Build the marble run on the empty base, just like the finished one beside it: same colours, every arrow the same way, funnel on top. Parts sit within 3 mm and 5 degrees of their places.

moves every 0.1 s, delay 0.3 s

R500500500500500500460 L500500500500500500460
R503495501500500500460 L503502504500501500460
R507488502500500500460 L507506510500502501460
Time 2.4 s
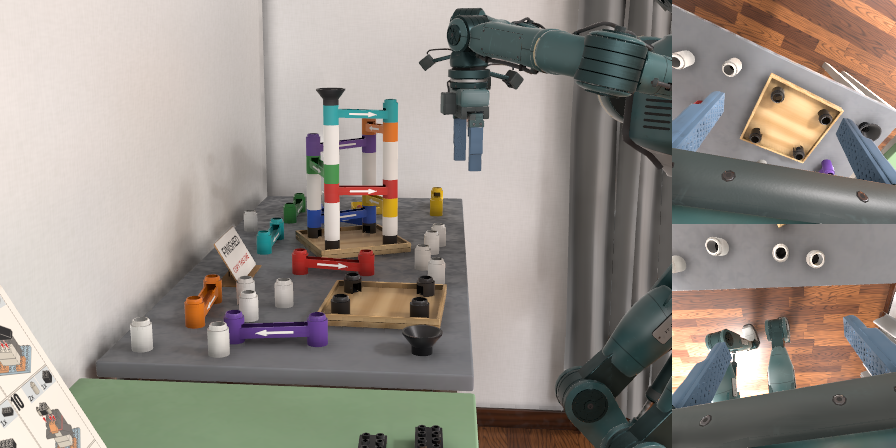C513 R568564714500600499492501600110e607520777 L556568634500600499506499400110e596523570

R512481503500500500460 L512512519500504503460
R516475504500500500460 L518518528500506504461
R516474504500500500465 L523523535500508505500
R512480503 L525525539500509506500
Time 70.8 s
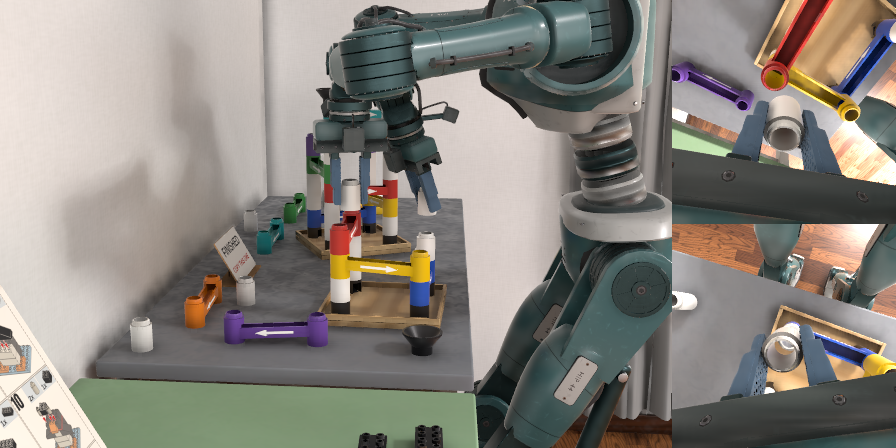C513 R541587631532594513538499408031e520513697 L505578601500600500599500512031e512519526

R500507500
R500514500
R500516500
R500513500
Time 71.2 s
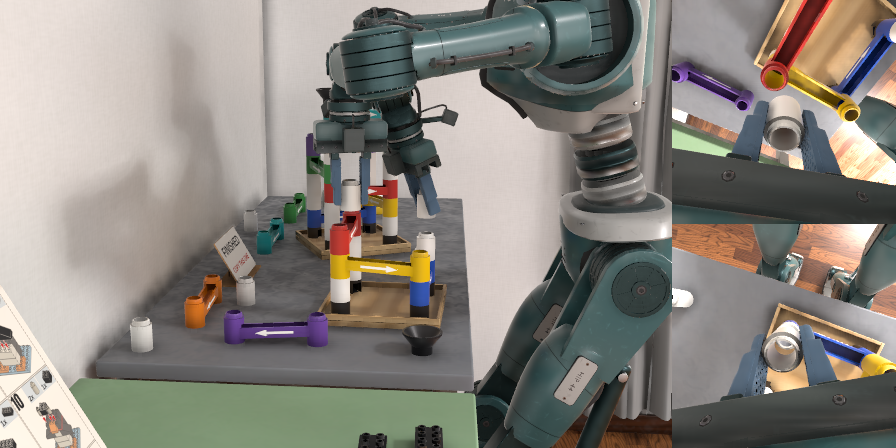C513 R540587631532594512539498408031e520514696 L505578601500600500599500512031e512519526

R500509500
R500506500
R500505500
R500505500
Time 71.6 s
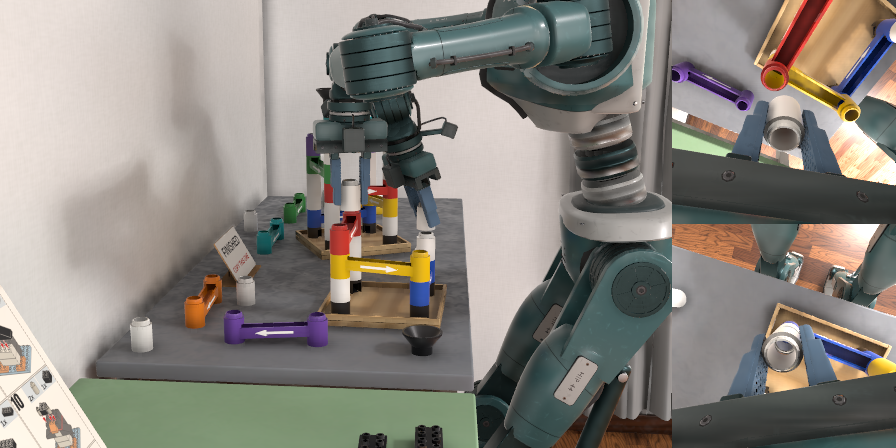C513 R541593631533594512539498408031e520517696 L505578601500600500599500512031e512519526

R500504500
R500503500
hold
hold
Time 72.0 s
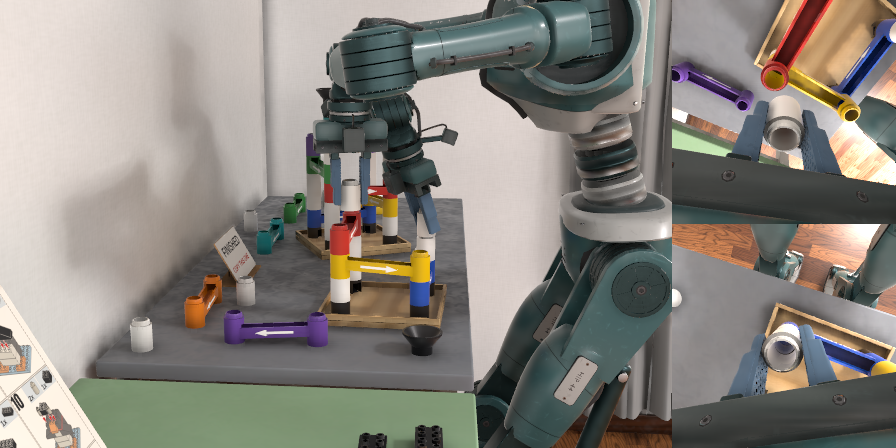C513 R541596631532594512539498408031e520519695 L505578601500600500599500512031e512519526

R500501501501500500514
hold
hold
hold
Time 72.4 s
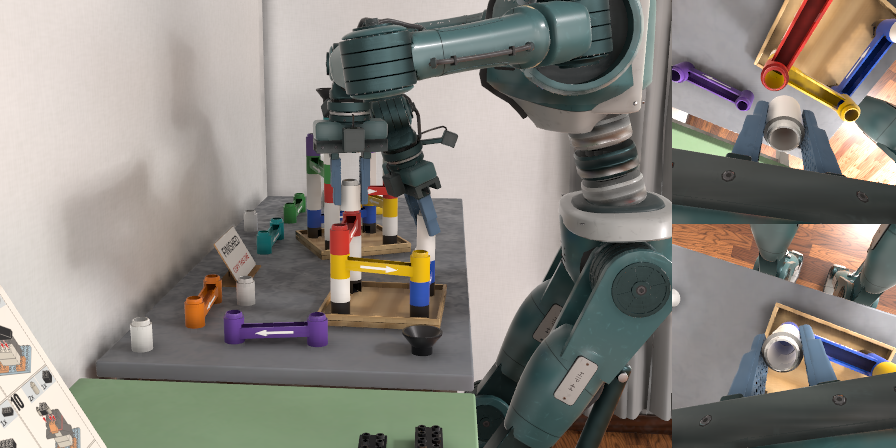C513 R541596631532594512539498408031e520519695 L505578601500600500599500512031e512519526

R500498499
R500491499
R500482500
R500470502499501500500
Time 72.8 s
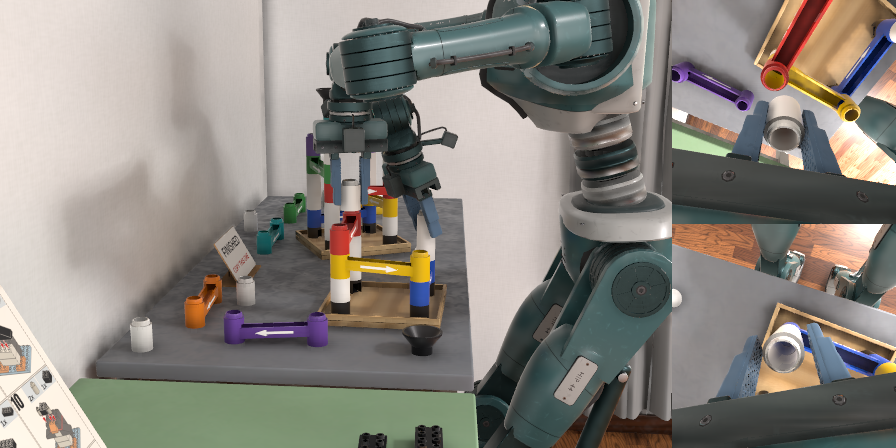C513 R541597631532594513539499408045e520519695 L505578601500600500599500512031e512519526

R500461505499501501507e502474513
R501464514499502503500e506472520
R501474524498504504500 L502501500500502500500
R502492536498505506500 L509503500500509500500
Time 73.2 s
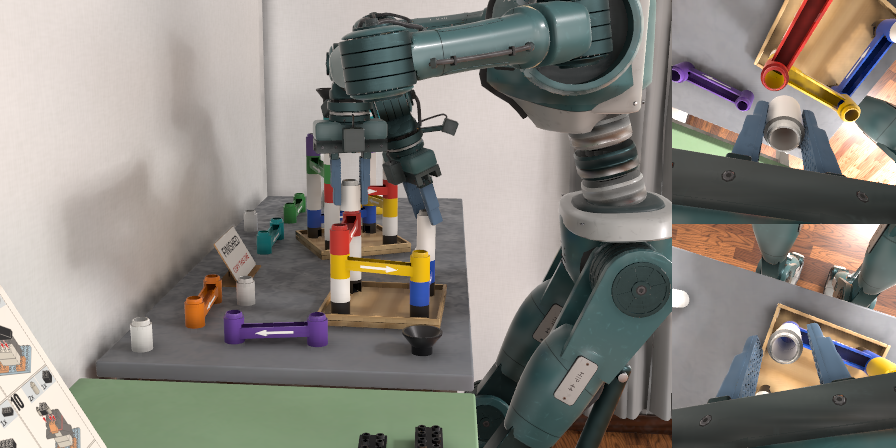C513 R541589631532594512539499408045e520515696 L505578601500600500599500512031e512519526

R502510545498506507500 L519507500500516500500
R503522547498506507500 L532512499500524500500
R503527546498505507500 L542515498500530500500
R503529545498505507500 L544515497500532500500e500506501
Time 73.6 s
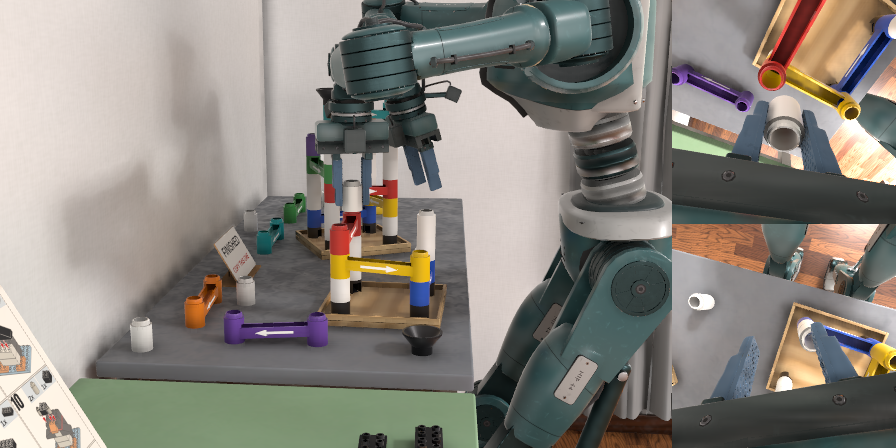C513 R541578641526596508534499406052e525506709 L507579601500600500600500507031e512519526

R503530545498505507500 L540514498500531500500e498504504
R502531545499506507500 L531511499500527500500e498505505
R502532543499506507500 L521507499500521499500
R502532535499505507500e542516524 L510504499500511499500
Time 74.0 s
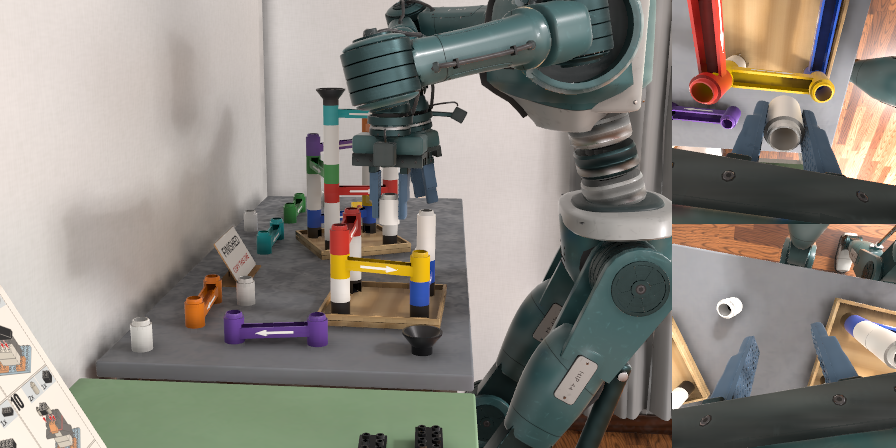C513 R542589661516599503526499403052e541510730 L523585600500600500594500466031e513522525

R501531527499505507500e534517516 L503501500500504500500
R500526517500504505500e520513509
R500520509500502503500e510513502
R499510503500501502500
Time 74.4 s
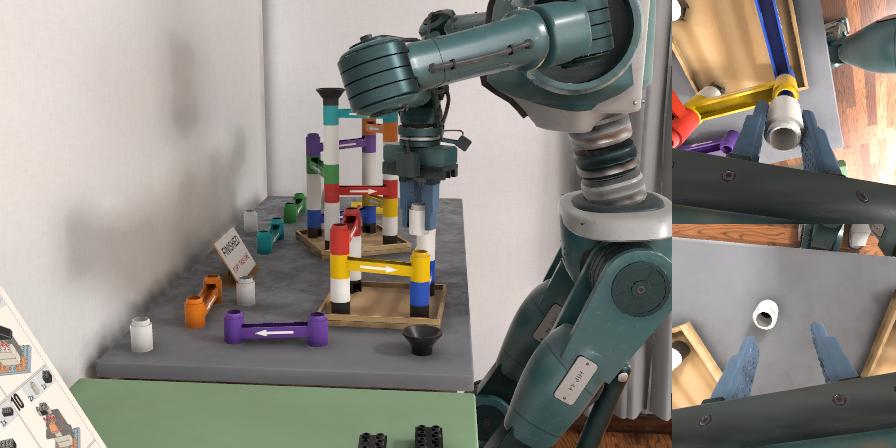C513 R543603679506600500518499402052e560516744 L532588600500600500579500438031e512524527

hold
R500500500
hold
R500502500 L500502500
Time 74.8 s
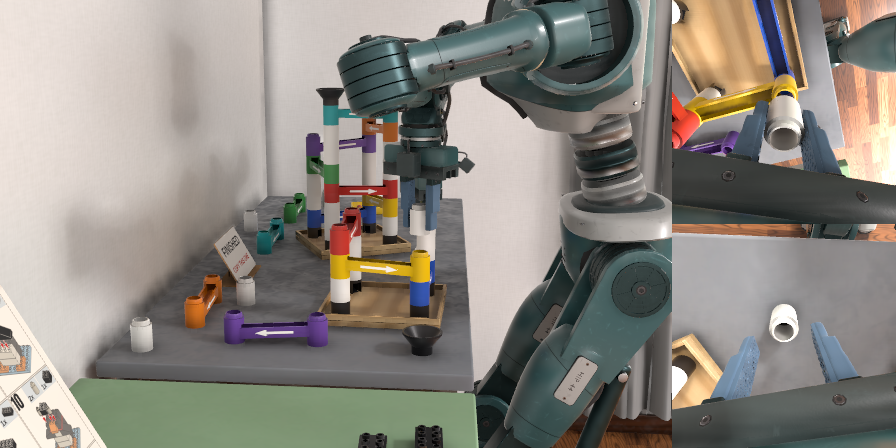C513 R543612684501600499514499401052e566521746 L533588600500600500578500438031e512524527

R500510499 L500508500
R500518499 L501514500
R500524500 L500514500
R500526500 L500512500
R500521500 L500509500
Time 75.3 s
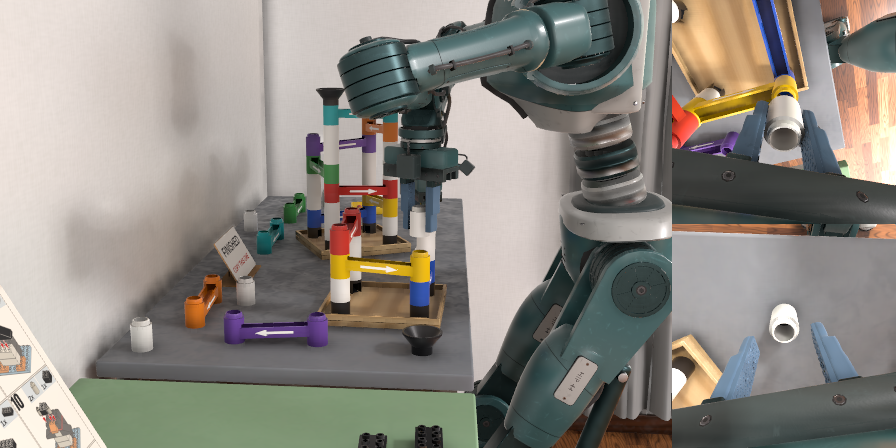C513 R543614684500600499513499401052e565522746 L533589600500600500578500438031e512525527

R500514500500500500460 L500507500
R500507500500500500460 L500505500
R500502500500500500460 L500505500
R500500500500500500462 L500504500
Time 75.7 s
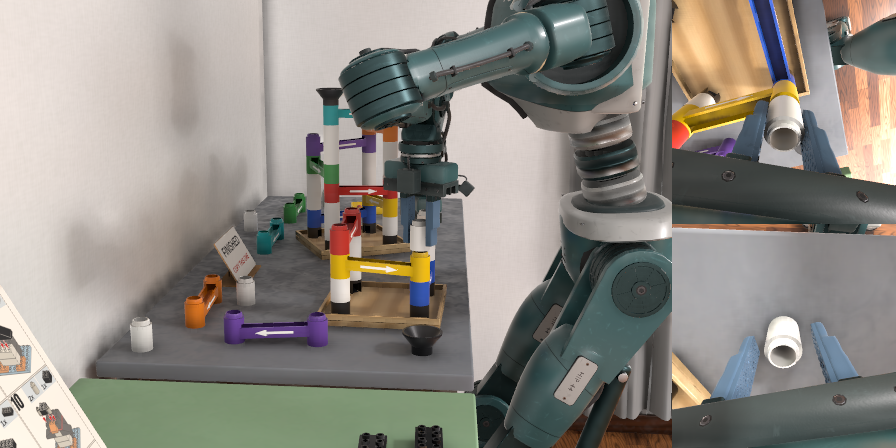C513 R543624684500600499513499401052e562527743 L533595600500600500578500438031e513528527

L500503500
hold
hold
L500501500500500500514
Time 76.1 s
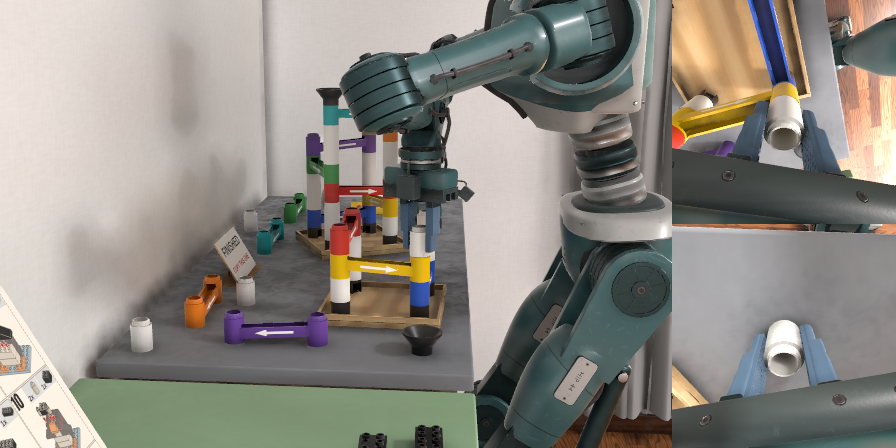C513 R543626684501600499513499401031e562528743 L533597600500600500578500438031e513529528

hold
hold
hold
R500499501 L500498500
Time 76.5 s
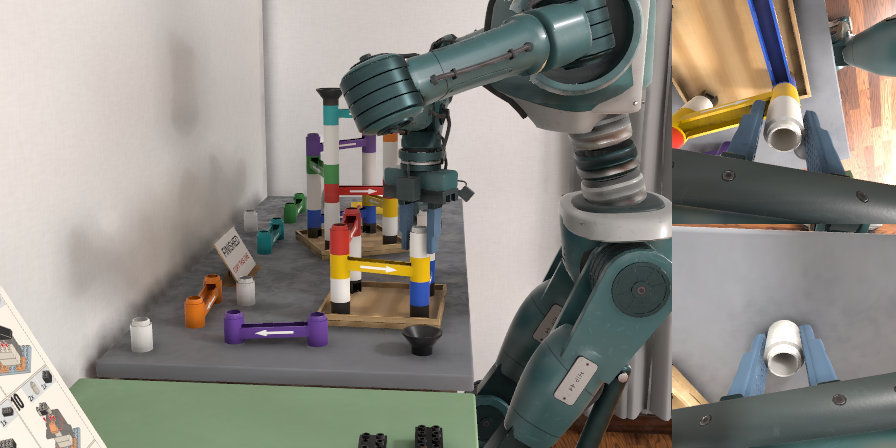C513 R543626683501600499513499401031e562528743 L533597600500600500578500438041e513529528

R500492500 L500491500
R500483499500499500500e501489503 L500482500
R499472494500497500500 L498469499
R498464487500495500500 L494459498499501501507
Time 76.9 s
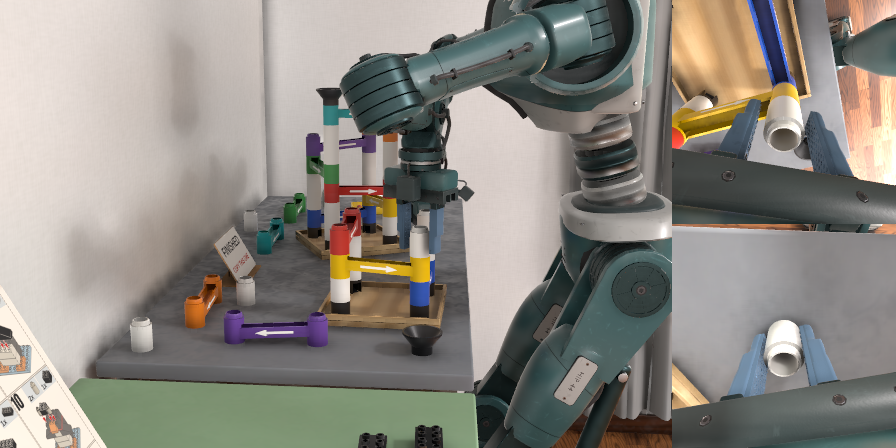C513 R543625684501600499513499401031e562528743 L533597600500600500578500438045e513529528

R497460477500491500500 L485459496498502501500
R497460470500487500500 L474466493497503502500
R497463464500484500500e466487482 L460482490496505503500
R496466460500482499500 L451498488494506505500
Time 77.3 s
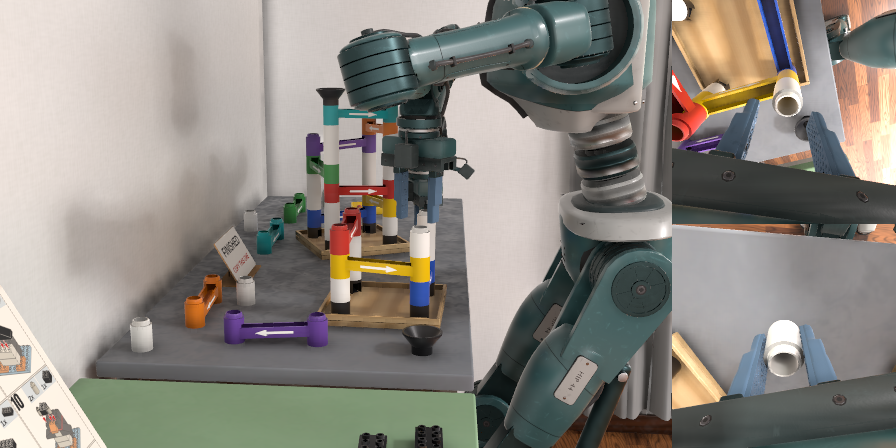C513 R542612680500600499519499402031e562522744 L531582599499600500578501437052e512522527

R495468458500481499500 L447511486494507505500
R495469458500481500500 L447518486494508506500e501499498
R496469458500481500500 L448521487494507506500e499501501
R496469457500480500500 L448521488494507507500e497502506
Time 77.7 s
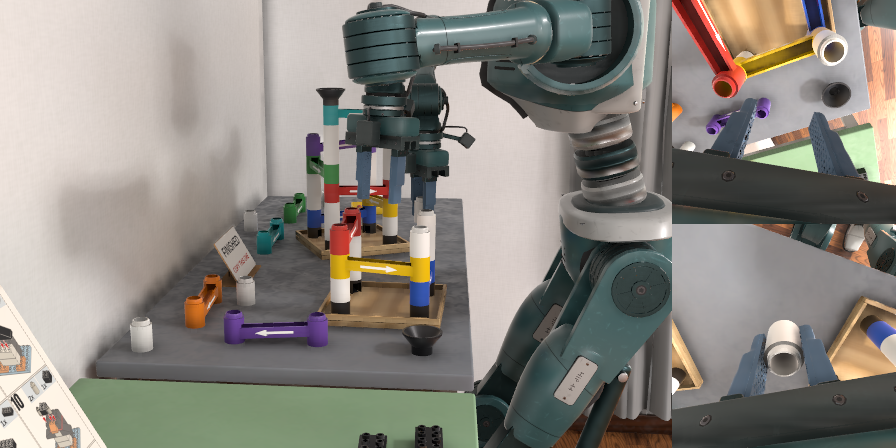C513 R541598666500600499540499408031e549517737 L516576596494600494574500432052e513515524

R495470458500481500500 L448522488494508507500
R495470458500481500500 L448521487495508507500
R495469457499481500500 L448522487495508507500
R496469458499481499500 L448522488495508507500
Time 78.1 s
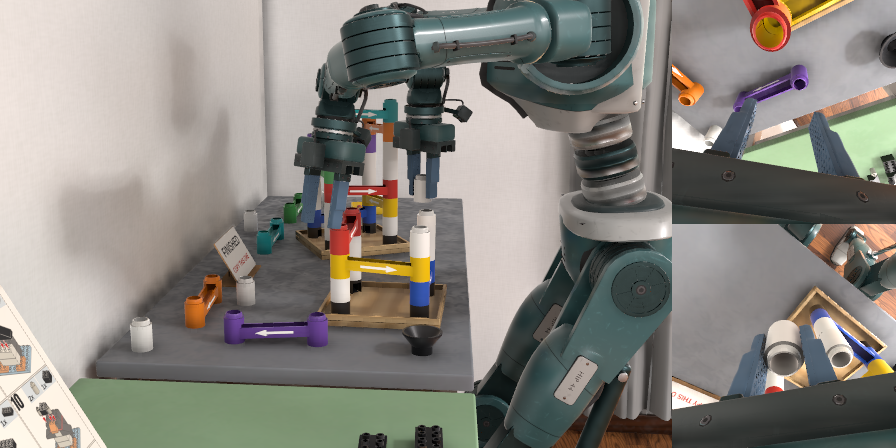C513 R539583646500600500567500426031e532511721 L490585590484598485565499424052e513515524

R496469458500480499500 L448521489496507508500
R495470458500480500500 L448520489496507508500
R495471457499481500500 L448521488496508508500
R495475458499481500500 L448521489496508508500
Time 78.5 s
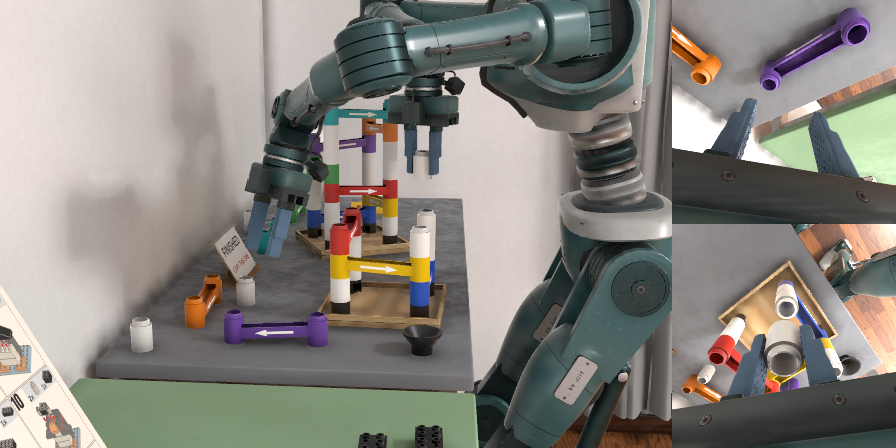C513 R537569628501600500586499449031e523504703 L468594584473594481556499417052e511518528

R496485461500481500500 L448521489496508508500
R497499464500481500500 L449521489496508508500
R497519473499481500500 L455518491497506507500
R497534482499482501500e498516482 L461515493498505506500
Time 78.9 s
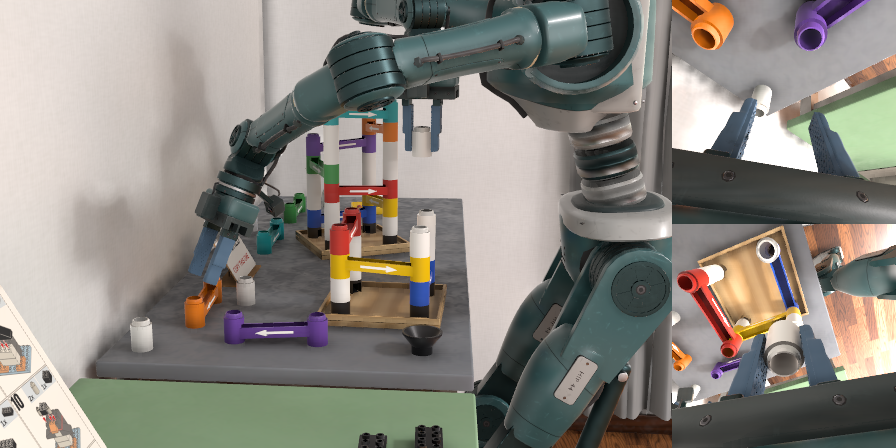C513 R535557609501600500597499476031e519498686 L445603580461589478546499411052e509523534

R499538492499485501500 L471512496499504504500
R500535497500489500500 L482509497500503503500
R500528500500492500500 L491504499
R500520500500495500500 L497502500
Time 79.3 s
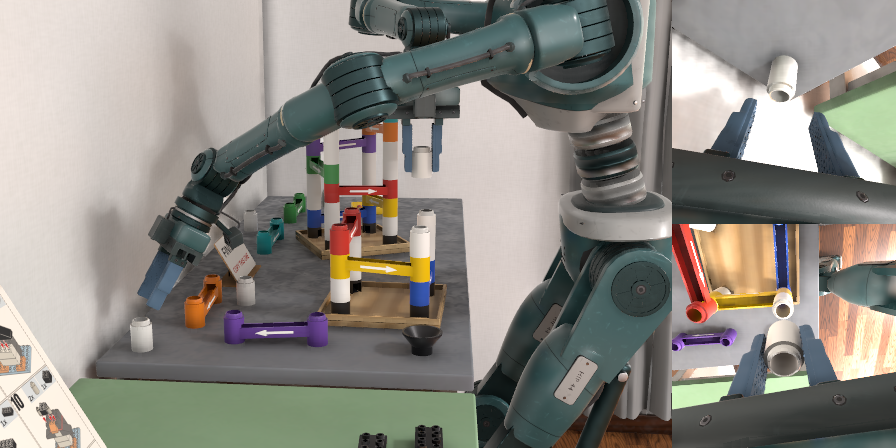C513 R534567599501600500600499504031e518502673 L426610576452585478539499408052e507529545

R500510501
hold
hold
hold
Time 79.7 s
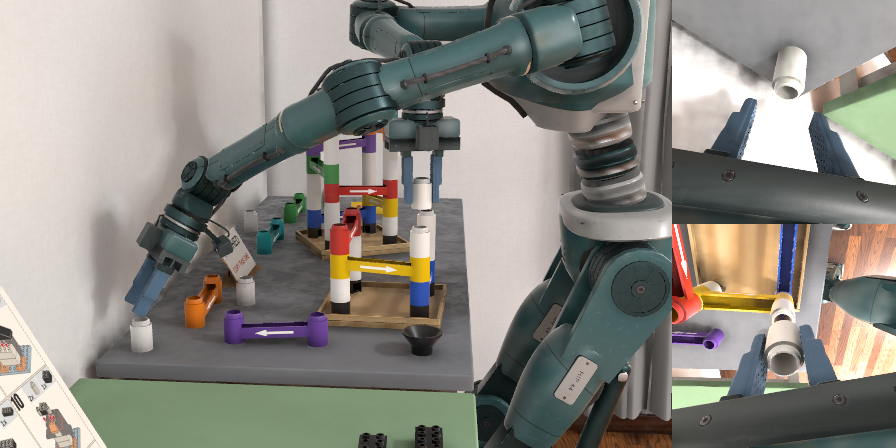C513 R534578598501600500599499514031e517508671 L423612575450584480537500407052e507532549

R499507500 L500509500
R499514500 L500519500
R499515500 L500526501
R500512500 L500526501
R500509500 L500521500
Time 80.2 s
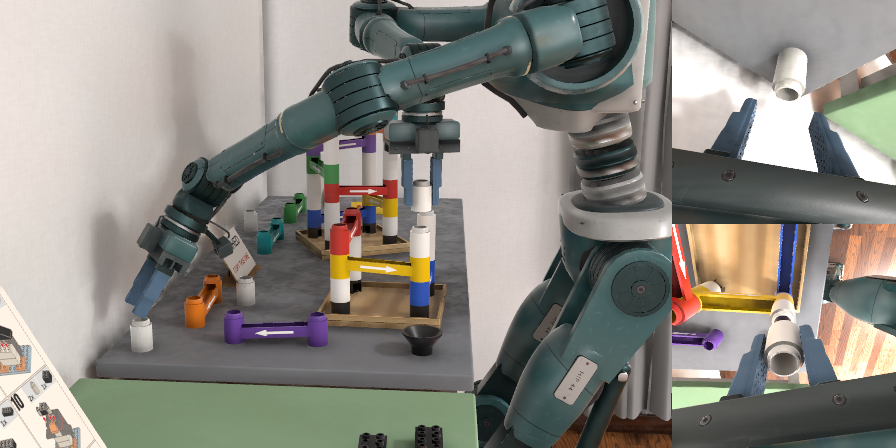C513 R534578599501600500599499514031e517509671 L423612575449584480537500407052e507533549

R500506500 L500514500499500500460
R500505500 L500507500499500500460
R500505500 L500502501500500500460
R500504500 L500500499500500500460
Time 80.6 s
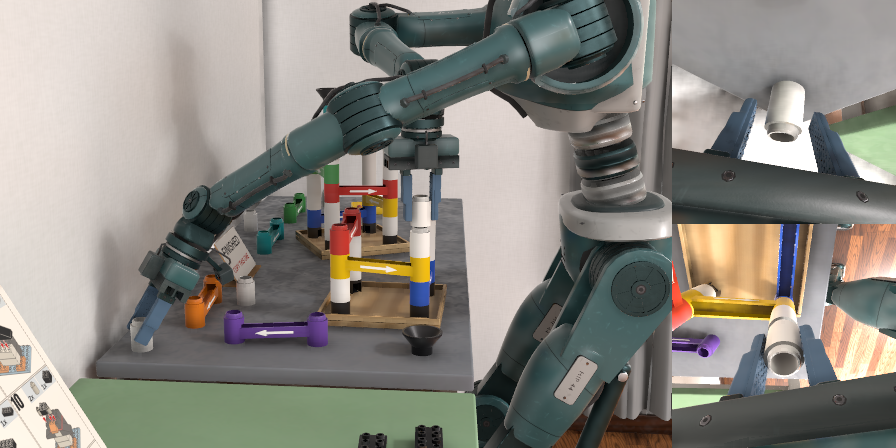C513 R534584598501600500599499514031e517512671 L423624575450584480537500407052e509540556

R500503500 L500500500500500500466
R500502500
L500500500
hold
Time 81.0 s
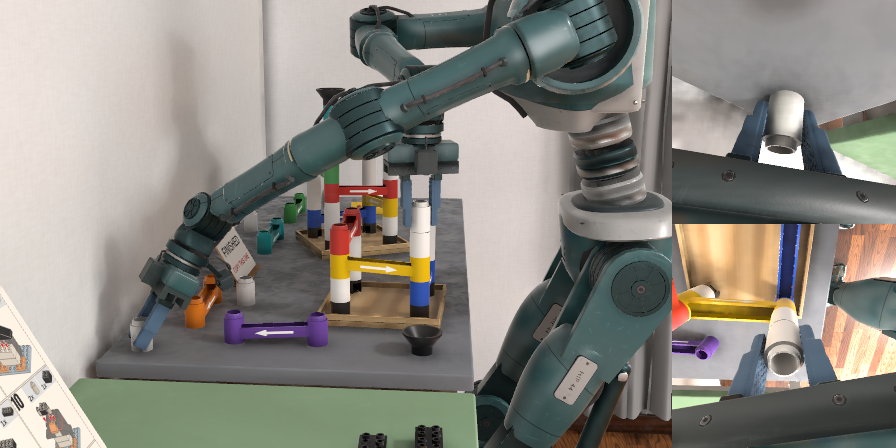C513 R534586598501600500599499514031e517513670 L423625575450584479537499407031e510541559

hold
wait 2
R500501500500500500514
hold
hold
